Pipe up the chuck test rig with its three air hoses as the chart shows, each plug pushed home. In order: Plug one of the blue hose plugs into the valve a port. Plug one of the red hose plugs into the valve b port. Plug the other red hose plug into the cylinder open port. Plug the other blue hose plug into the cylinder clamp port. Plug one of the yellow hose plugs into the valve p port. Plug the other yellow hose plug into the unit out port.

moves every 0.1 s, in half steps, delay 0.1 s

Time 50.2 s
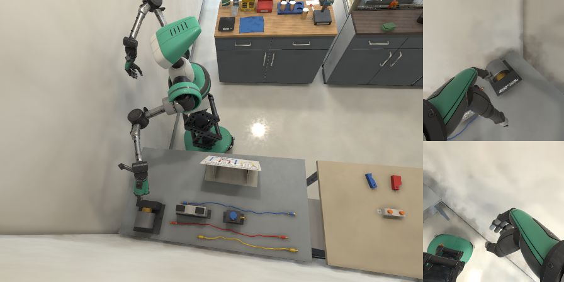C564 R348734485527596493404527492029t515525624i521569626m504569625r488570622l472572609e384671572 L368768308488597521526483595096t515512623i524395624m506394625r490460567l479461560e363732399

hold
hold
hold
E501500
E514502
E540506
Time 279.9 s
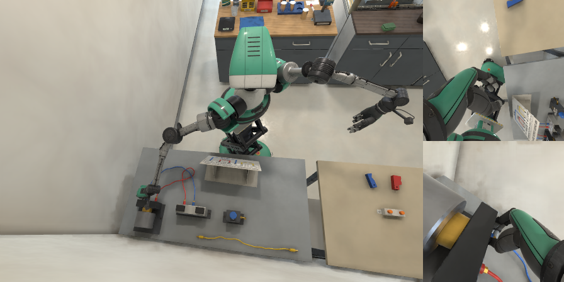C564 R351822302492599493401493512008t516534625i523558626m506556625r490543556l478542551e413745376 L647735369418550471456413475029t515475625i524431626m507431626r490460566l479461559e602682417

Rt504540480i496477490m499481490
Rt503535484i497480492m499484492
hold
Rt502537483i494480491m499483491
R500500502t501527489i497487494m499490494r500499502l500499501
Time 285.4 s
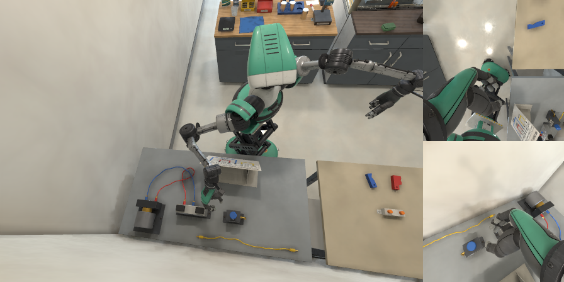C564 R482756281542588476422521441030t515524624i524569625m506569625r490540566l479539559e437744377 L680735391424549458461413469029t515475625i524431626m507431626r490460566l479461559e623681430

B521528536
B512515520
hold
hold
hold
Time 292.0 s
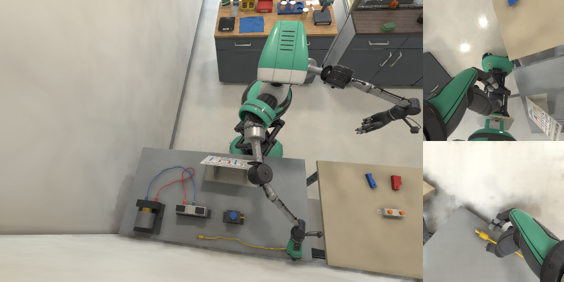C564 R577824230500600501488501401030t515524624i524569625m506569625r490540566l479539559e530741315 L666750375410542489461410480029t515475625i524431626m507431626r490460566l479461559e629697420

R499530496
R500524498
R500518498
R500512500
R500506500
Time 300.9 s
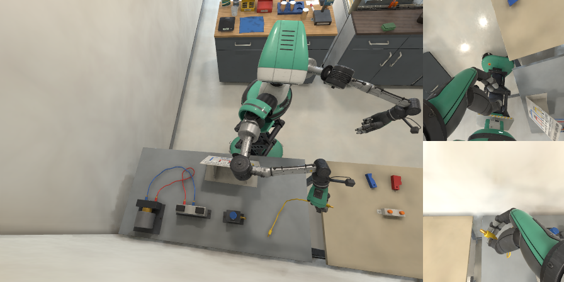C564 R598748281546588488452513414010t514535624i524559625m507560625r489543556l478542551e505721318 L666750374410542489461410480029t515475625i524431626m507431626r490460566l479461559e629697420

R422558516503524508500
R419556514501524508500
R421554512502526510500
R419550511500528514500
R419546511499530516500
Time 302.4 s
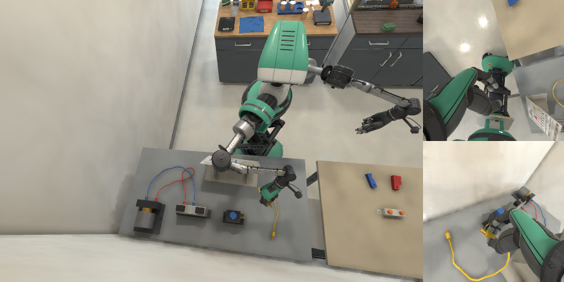C564 R541780288502596472408490463010t515535624i524559625m507560625r489543556l478542551e483728330 L666750374410542489461410480029t515475625i524431626m507431626r490460566l479461559e629697420

R424524507506524511500e477476520
R414530509506526511500
R409528512507526507500
R407528515507524503500
R408528519508520499500
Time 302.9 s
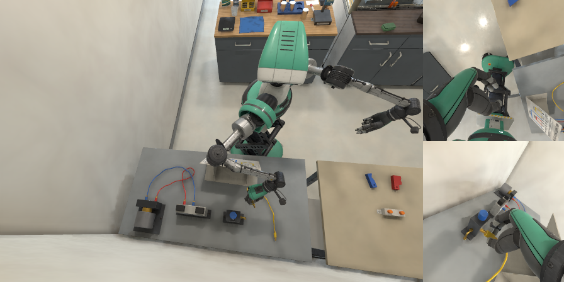C564 R520787290487597478403483483010t515535624i524559625m507560625r489543556l478542551e477722336 L666750374410542489461410480029t515475625i524431626m507431626r490460566l479461559e629697420

R408530521508518497500
R409532522507516493500
R410532522504514491500
R411534524504512489500e465478563
R409534524504512487500
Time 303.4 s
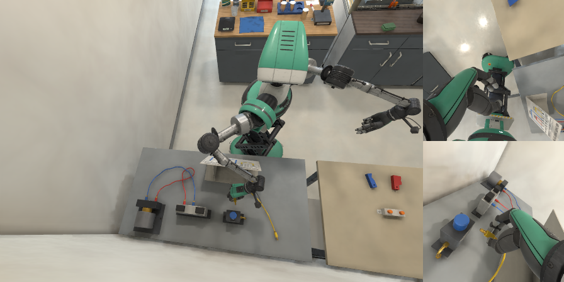C564 R496796295488598486401488498010t515535624i524559625m507560625r489543556l478542551e467714349 L666750374410542489461410480029t515475625i524431626m507431626r490460566l479461559e629697420

R411536526503510485500
R412538528503508485500
R414540528503508485500
R414540530502506487500
R418544529502506489500t504523491m499489494e489500539
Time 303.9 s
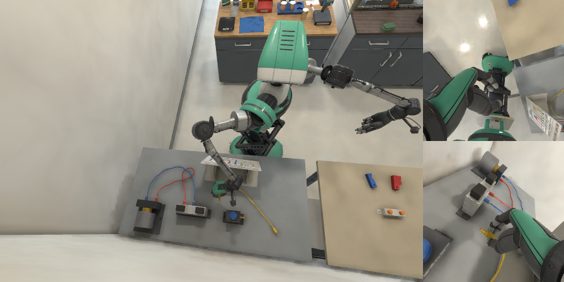C564 R473806302500599489400501507010t515535624i524559625m507559625r489543556l478542551e461709364 L666750375410542489461410480029t515475625i524431626m507431626r490460566l479461559e629697420

R420546531504504491500e489506530
R424548528505504493500
R430546527503504495500
R443540522503502495500
R458528518
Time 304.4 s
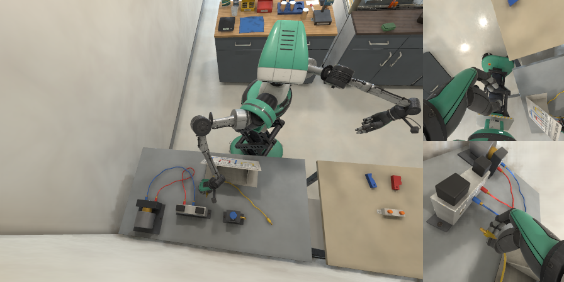C564 R453819310508599492401509511010t517535624i524560625m507559624r489543556l478542551e459710371 L666750375410542489461410480029t515475625i524431626m507431626r490460566l479461559e629697420

R477514510502502500500
R493504505
hold
hold
R500498500
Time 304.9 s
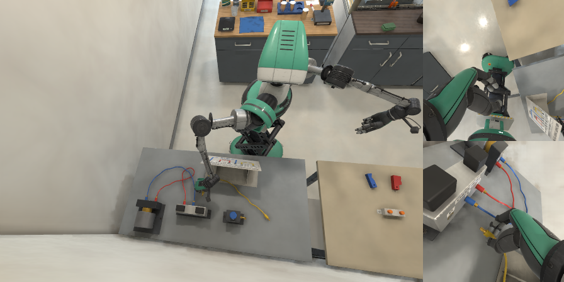C564 R447823312510599493401510512009t517535624i524560625m507558624r489543556l478542551e459712371 L666750375410542489461410480029t515475625i524431626m507431626r490460566l479461559e629697420

Rt501523491i497488496m499491496
hold
hold
hold
hold
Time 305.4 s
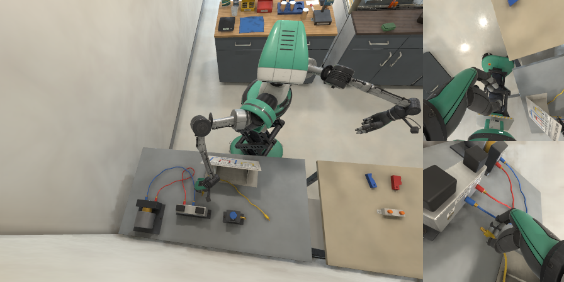C564 R447823312509599493401510512009t517535624i523560625m507558624r489543556l478542551e459711371 L666750375410542489461410480029t515475625i524431626m507431626r490460566l479461559e629697420

hold
hold
R501500494502498500500
R501500484502496502500t500522491
R503500469505492503500
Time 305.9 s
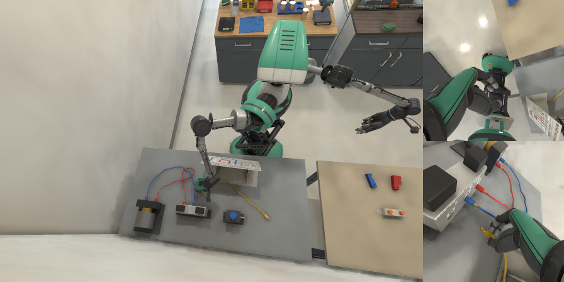C564 R447823312510599494401510512009t517535624i523560625m507558624r489543556l478542551e459712371 L666750375410542489461410480029t515475625i524431626m507431626r490460566l479461559e629697420

R503500459509490503500
R502500457509490503500
R501500459507492503500
R500498465505494503500
R499498474
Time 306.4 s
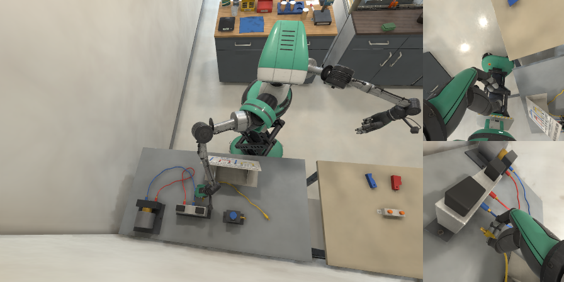C564 R448823303508600501400508505009t516535624i523560625m507558624r489543556l478542551e461714362 L666750374410542489461410480029t515475625i524431626m507431626r490460566l479461559e629697420

R498498480502498500500
R497498482
R498498486500498500500t499522491m499492496
R498500490
hold
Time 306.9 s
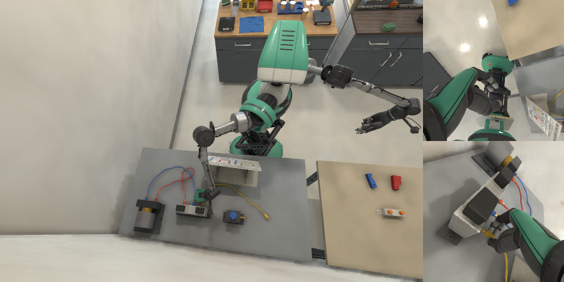C564 R447823297507600503400507503009t516535624i523560625m506558624r489543556l478542551e462716358 L666750374410542489461410480029t515475625i524431626m507431626r490460566l479461559e629697420

hold
hold
hold
R499496496502504500500
R499494492502510500500
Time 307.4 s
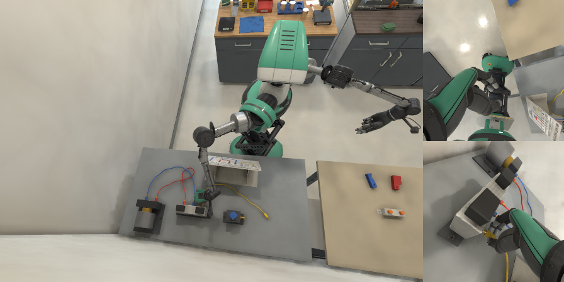C564 R447823296507600503400507503009t515536624i523560625m506559625r489543556l478542551e462716358 L666750375410542489461410480029t515475625i524431626m507431626r490460566l479461559e629697420

R501494492502510500500
R501498492502508500500
R501498492
R499498492
R499500492
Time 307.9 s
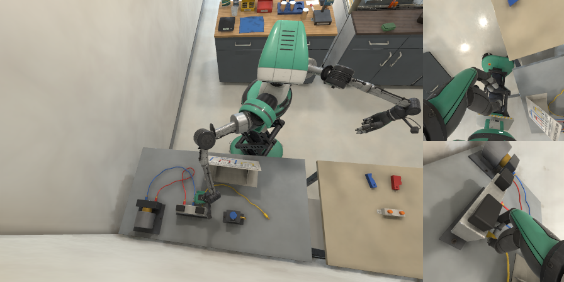C564 R447822294508600504401507510009t514536624i523560625m506559625r489543556l478542551e463718356 L666750374410542489461410480029t515475625i524431626m507431626r490460566l479461559e629697420

R499500494
R499500496
hold
hold
R499498496t503525489i498486494m500488495
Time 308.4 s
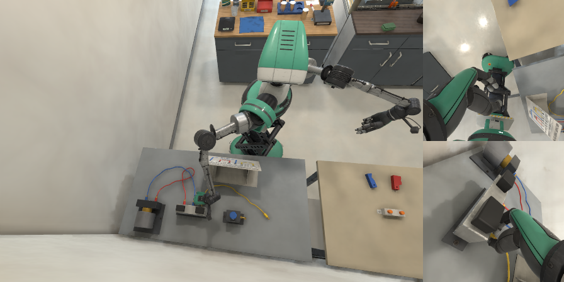C564 R447822293508600504401507510009t514536624i523560625m506560625r489543556l478542551e464718355 L666750375410542489461410480029t515475625i524431626m507431626r490460566l479461559e629697420

R499498494t503528487i498484493m499487494
R501498494t503529486i498483493m499486494e500506498
R501498492e498510500
R500498490m500486494e500508498
R502500489
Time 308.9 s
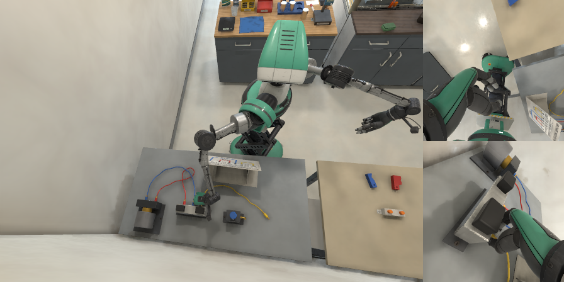C564 R446822292508600504401507510008t513536623i525559625m505560625r489543556l478542551e463719355 L666750375410542489461410480029t515475625i524431626m507431626r490460566l479461559e629697420

R502500489
R504500489
Rt505529487m499485493
hold
hold
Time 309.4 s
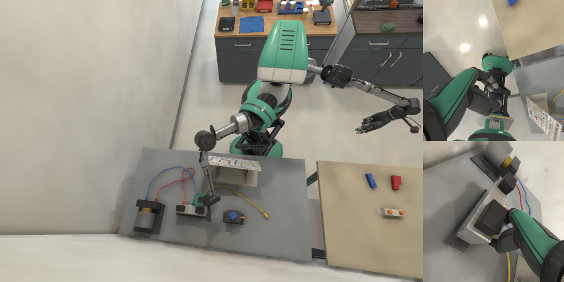C564 R446822291508600504401507511008t514536623i525559625m506560625r489543556l478542551e464720354 L666750375410542489461410480029t515475625i524431626m507431626r490460566l479461559e629697420

R503500495
R502500500
hold
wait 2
Rt502516494i498492497m500493497
Rt499500500i500499500m500499500
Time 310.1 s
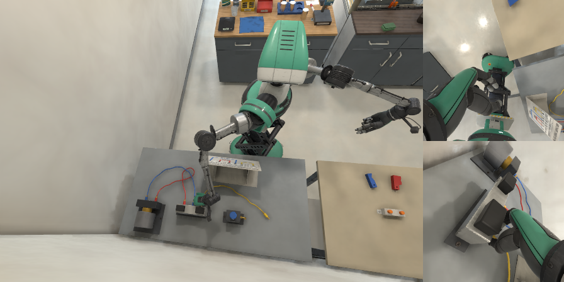C564 R447822292508600504401507510008t514536624i525559625m505559625r489543556l478542551e464719354 L666750375410542489461410480029t515475625i524431626m507431626r490460566l479461559e629697420

Rt500499500i500501500m500501500
Rt500499500i500502500m500502500
Rt500499500i500502500m500502500
Rt500498500i500502500m500503500
Rt501493500i500506500m500506500r500500503l501498502
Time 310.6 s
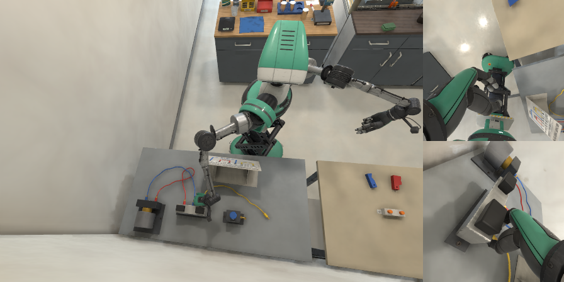C564 R447822291508600504401507510013t514534624i525562625m505562625r489543556l478542551e464719354 L666750375410542489461410480029t515475625i524431626m507431626r490460566l479461559e629697420

Ri499507500r500499504l501498503
Ri499507500m501503500r500498507l501498506
Ri499505500
Rr500500504l500499503
Ri499501500r500500502l500500502
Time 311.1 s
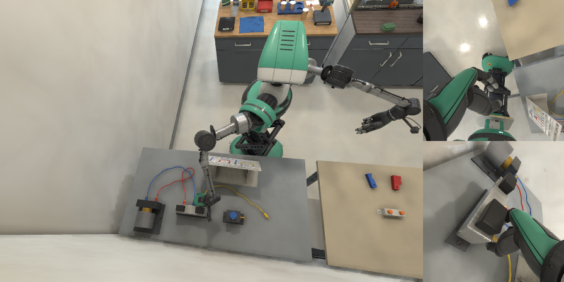C564 R447822291508600504401507510027t515527624i524570625m506567625r490541563l479539557e464719354 L666750375410542489461410480029t515475625i524431626m507431626r490460566l479461559e629697420

R500498502498500502500r500500502l500500502
R501498506491502504500i500498500
R500498510485504507500i501497500r500500502
R500498512483504507500i501496500
R503498508487502504500
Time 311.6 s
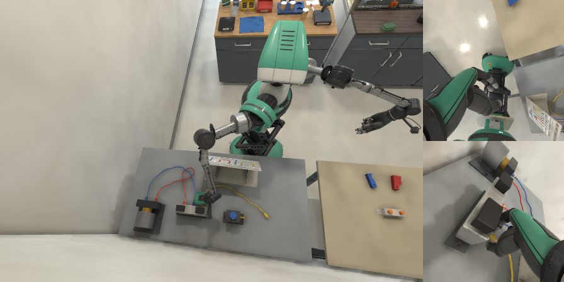C564 R447822292504600496401504511026t515527624i524569625m506567625r490541566l478539559e463718356 L666750374410542489461410480029t515475625i524431626m507431626r490460566l479461559e629697420

hold
R500500500498500500500
hold
R500500500
hold
R500502500
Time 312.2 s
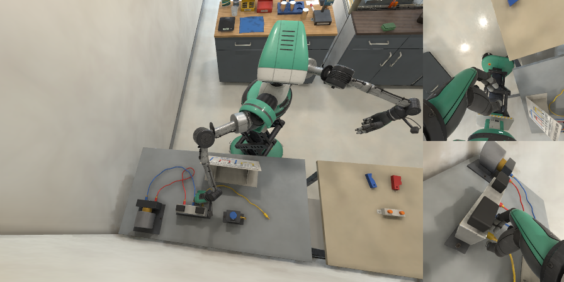C564 R447822293502600492401503512025t515527624i524567625m506567625r490541566l478539559e462717358 L666750374410542489461410480029t515475625i524431626m507431626r490460566l479461559e629697420

hold
hold
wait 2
Rt500501500i500498500m500497500
Rt500503500i500496500m500495500
Ri500496500m500495500
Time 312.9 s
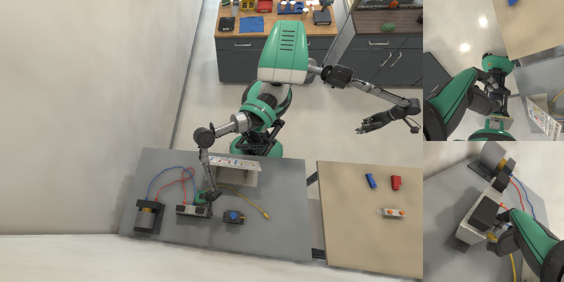C564 R447822293502600492401503511024t515527624i524566625m506566625r490541566l478539559e462717357 L666750375410542489461410480029t515475625i524431626m507431626r490460566l479461559e629697420

Rt500503500i500495500m500495500
Rt500503500i500495500m500495500
Rt500503501i500495500m500495500
Rt500503501i500495500m500497500
Rt500501501i499500500m500500499
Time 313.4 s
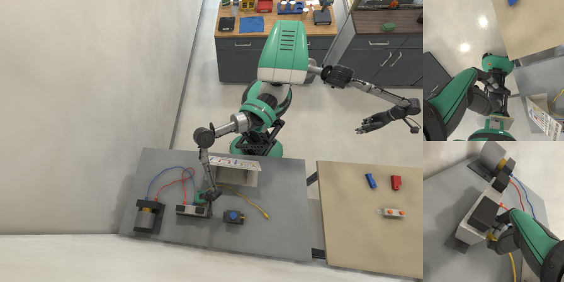C564 R447822293502600492401503512013t515531624i524559626m506559626r490541566l478539559e462717357 L666750375410542489461410480029t515475625i524431626m507431626r490460566l479461559e629697420

Rt502516495i498492497m499492496r500500499l501500499
Rt504532485i497484493m499484491r500500497l501500497
Rt506542476i496477489m498478488
Rr500500497
Ri495476489m497478488r500500497l501501498
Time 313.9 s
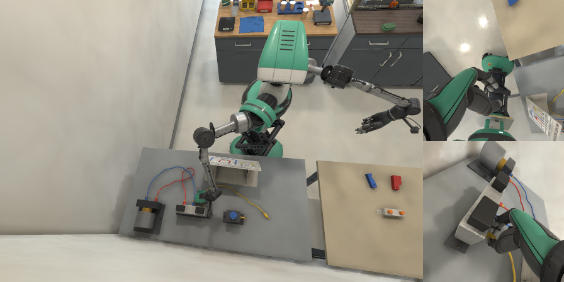C564 R447822293502600492401503512008t515535624i524558625m507558625r490541564l479539557e462717358 L666750375410542489461410480029t515475625i524431626m507431626r490460566l479461559e629697420

Rl501501498
Rr500500497l500500498
Rr500500497l500500498
R501500496
R503500493r500501497l500501498
R504500491
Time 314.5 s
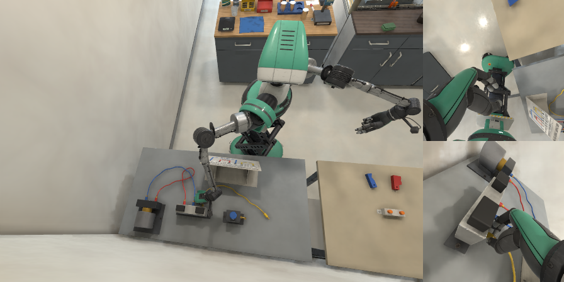C564 R447822293502600492401503512008t515535624i523558625m507557625r490540559l479540553e462717357 L666750375410542489461410480029t515475625i524431626m507431626r490460566l479461559e629697420

R506500487
R505500485r500501498l500501499
R505502483
R507502481
R507502481
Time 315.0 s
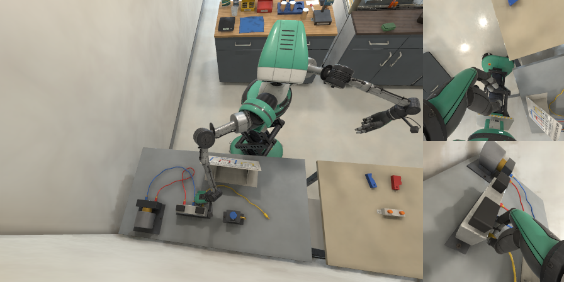C564 R447822292502600492401503512008t515535624i523558625m507557625r490542557l478541552e463718356 L666750375410542489461410480029t515475625i524431626m507431626r490460566l479461559e629697420

R507502481
hold
hold
R509502480
R510502476
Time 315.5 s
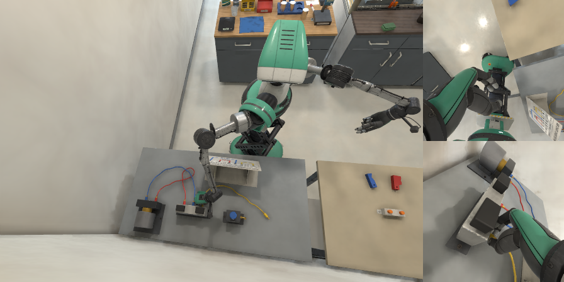C564 R447822292502600493401503512008t514535623i523558625m507557625r490542556l478541551e463718356 L666750375410542489461410480029t515475625i524431626m507431626r490460566l479461559e629697420

R510504474
R510504476
hold
hold
hold
R508502486
